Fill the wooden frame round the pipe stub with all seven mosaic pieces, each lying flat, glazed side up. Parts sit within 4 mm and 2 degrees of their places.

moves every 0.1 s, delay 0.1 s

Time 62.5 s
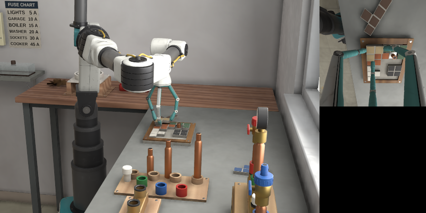C518 R502652674500600501579500438055t500471700i538523699m475515700e484584588

hold
R498500502499500500500
hold
R498502502
R498502501499500500500
R498502501
R498501501
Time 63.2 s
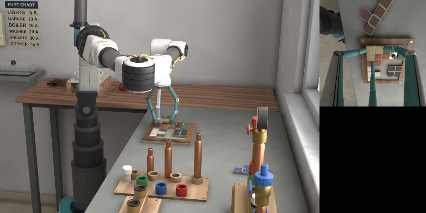C518 R502653674500600500579500438055t500471700i538523699m475515700e485584588

R499501501
R499501501
hold
hold
hold
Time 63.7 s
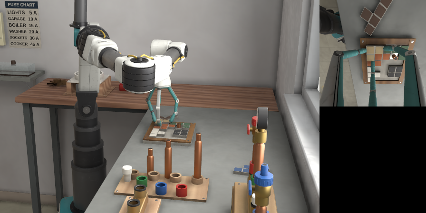C518 R502654674500600499579500438055t500471700i538523699m475515700e485585589

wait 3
Rt500494500i507504500m495503500
hold
Rt500494500i508504500m494503500
Rt500494500i501501500m495503500
Rt500496500i498499500m497501500
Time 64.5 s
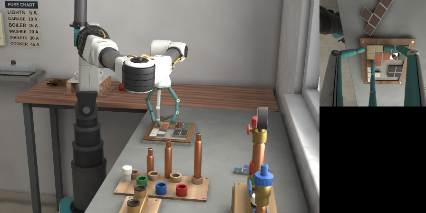C518 R502654674500600499579500438070t500464700i545527699m469518700e485585589

Rt500499500i497498500
hold
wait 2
R499491501
R499484503500499500500
R501478511500496500500
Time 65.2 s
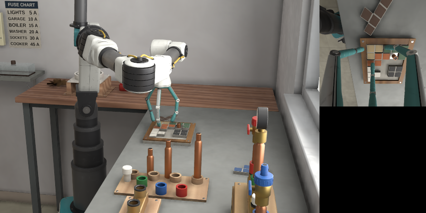C518 R502653674500600499579500438070t500462700i543525700m467519700e485585589

R504477523500493500500
R507482539500489500500
R511489552500486500500
R512497560500484500500e560510552
R512504561500483500500
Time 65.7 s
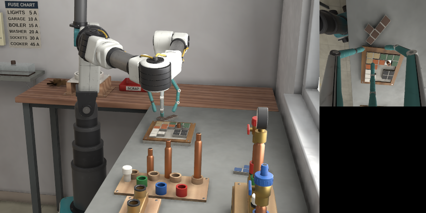C518 R505647689500600499587500450070t500462700i543525699m467519700e504587602

R510512552500483499500
R507518540501484499500
R503520524501487499500
R501518511501491500500
R500512504
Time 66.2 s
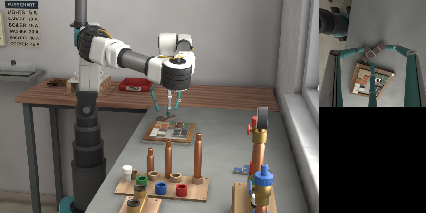C518 R508652703500600500595500468070t500462700i543525700m467519700e515591616

R499507501
hold
hold
hold
R499499501t500494500i508504500m498501500
hold
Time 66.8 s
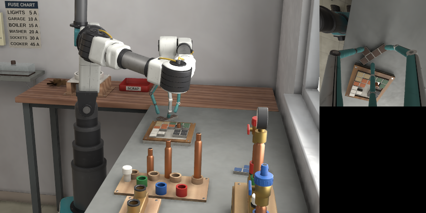C518 R508655704500600500596500470070t500462700i543525699m467519700e515593616

Rt500494500i508504500
Rt500496500i506503500m499501500
hold
hold
hold
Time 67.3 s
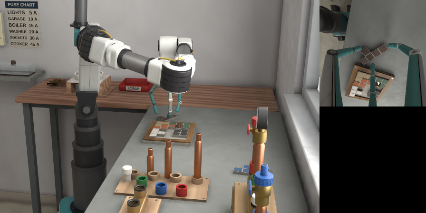C518 R508655704500600500595500470086t500454700i554531700m465520700e515593616

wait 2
R499502502
R499505502
R498508502
R498510502
R498510501
R499508501
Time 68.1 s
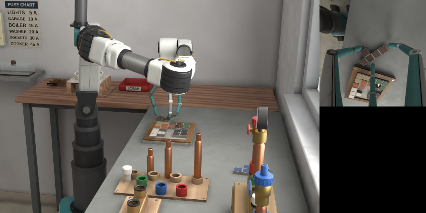C518 R508657704500600500595500470086t500454700i554531700m465520700e515594617

hold
hold
hold
hold
Rt500507500i492496500m506497500
hold
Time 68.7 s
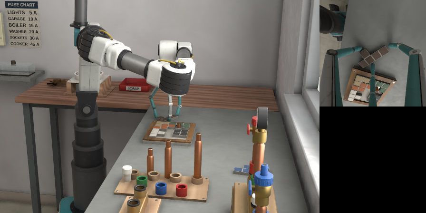C518 R508659704500600500595500470086t500454700i554531700m465520700e515595617

Rt500507500i493496500m506497500
Ri496498500m506496500
Rt500505499i493496500m506495499
Rt500507499m507495499
Rt500508499i492496500m507494499
hold
Ri493495500m506494499
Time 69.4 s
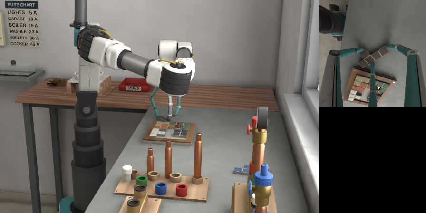C518 R508659704500600500595500470072t500461700i546528700m470517701e515595617

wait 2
R498494501
R498488501
R499479501
R499473501
R499477501
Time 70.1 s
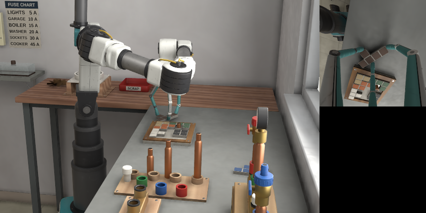C518 R508657704500600500595500470072t500461700i546527700m470517701e515594617

hold
hold
hold
R499498501
hold
R499497494500502500500
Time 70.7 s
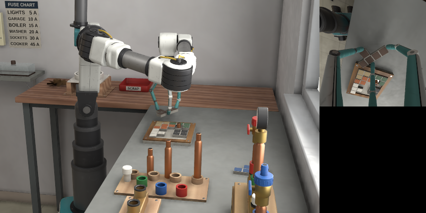C518 R508651704500600500595500470072t500461700i546527700m470517701e516591617

R500496483500508500500
R502494467500514500500
R503493454500520500500
R504492445500523500500
R504491441499525500500
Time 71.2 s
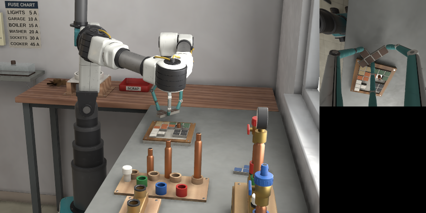C518 R509650696500600500591500459072t500461700i546527700m470517701e509590608

R504491440499525500500
R504491439499525500500
R504492439499526499500
R504493439499526499500
R504495440499526500500
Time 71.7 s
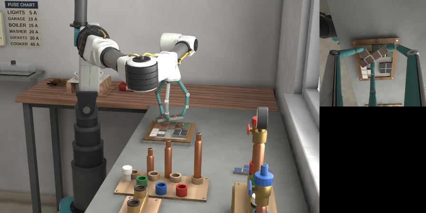C518 R512647669500600500569500428072t500461700i546527700m470517701e480582585

R505497439499525500500
R504501444500525500500
R503507453500525499500
R502511468500523499500
R501514482499517500500
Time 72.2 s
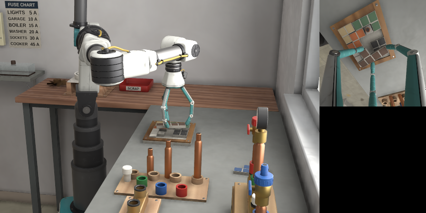C518 R514647649500600500544500410072t500461700i546527700m470517701e460576578

R500512493499511500500
R500508499
R499504501
hold
hold
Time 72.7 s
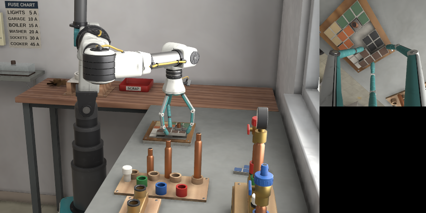C518 R515652644500600500528500404072t500461700i546527700m470517701e456575578

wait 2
R499500501
R499501501499500501500
R499502501
R499503501
R499505501
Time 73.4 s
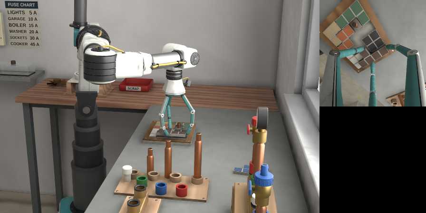C518 R515653644499600499529499404072t500461700i546527700m470517701e458575578

R498506501
R499505501
R499503501
hold
R500499500
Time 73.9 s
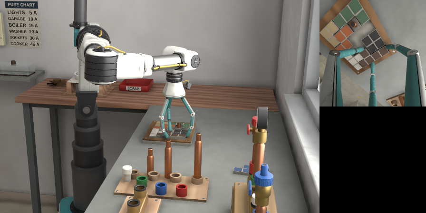C518 R515655644499600499528499404072t500461700i546527700m470517701e458575578

hold
hold
hold
hold
Rt500493500i508504500m494504500
Rt500492501
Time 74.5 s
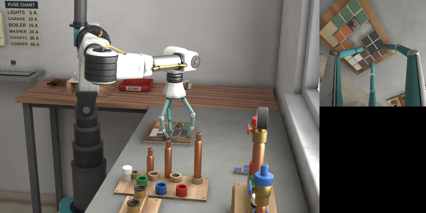C518 R515655644499600499528499404072t500461700i546527700m470517701e458575578

Rt500491501i508505500m493504501
Rt500497500i502502500m496502500
Rt500501499i499499500m499501499
Rt500503499
hold
hold
Rt500501500
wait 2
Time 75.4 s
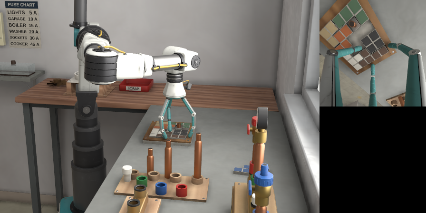C518 R515655644499600499528499404086t500455700i553531700m463522700e458575578

R499492501
R500484500
R508479492
R517480482
R530484469500501500500
R539488459
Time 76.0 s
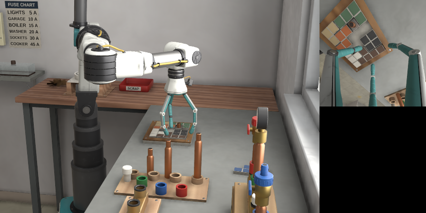C518 R517650642499600499528499404086t500455700i553531700m463522700e457575578

R545491453
R547493450500501499500
R548495450
R548496449
R548497450
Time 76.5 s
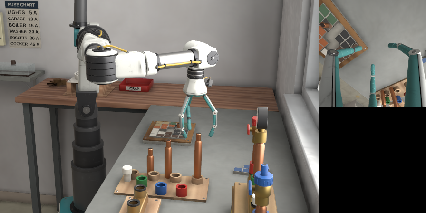C518 R537647622499600500527500404086t500455700i553531700m463522700e460576578

R548497449
R548498450499501499500
R547499450e530508508
R547500450e534508512
R548501450e536506514
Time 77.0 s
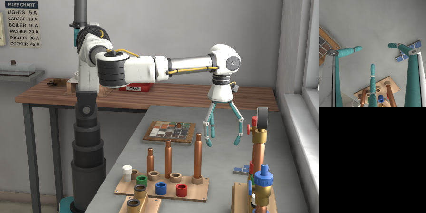C518 R554647604499600500526500404086t500455700i553531700m463522700e469579581

R548503450500501499500
R546505451
R540509458
R531513467
R519515480
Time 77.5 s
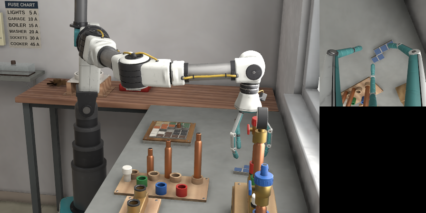C518 R574649584499600501525501403086t500455700i553531700m463522700e484581588

R509514490
R502510497
R499506500
hold
hold
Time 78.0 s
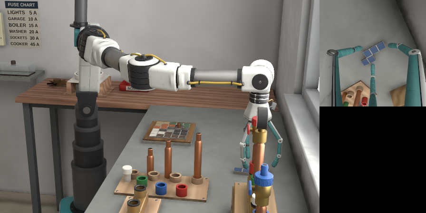C518 R579654579500600500525500403086t500455700i553531700m463522700e490583591

hold
hold
Rt500507500i501501500m493503500
hold
Rt500506500m494503500
Rt500503500m496503499
